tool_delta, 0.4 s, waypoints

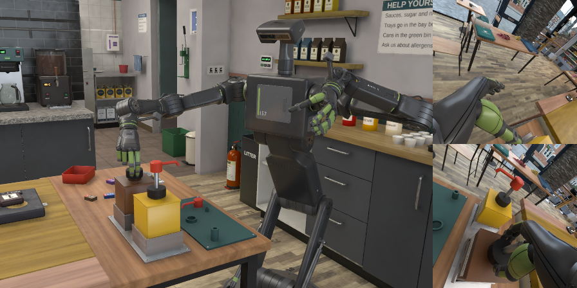R -271 425 1314, 0 100 -1, 22 -1 -98, 50, tips 14 15 124, 24 79 126, 6 79 125, -10 40 65, -21 40 59. L 253 200 1148, -86 45 -25, -37 -21 91, 96, tips 15 12 123, 21 -106 124, 4 -106 125, -13 -107 122, -28 -104 102. Base. Camera 613, 1 24 97, 100 -2 0

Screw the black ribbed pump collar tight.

R500500500500500578483t504529493i498483497m500484496r500500496l501500496 L500500500500500500500 B500500500
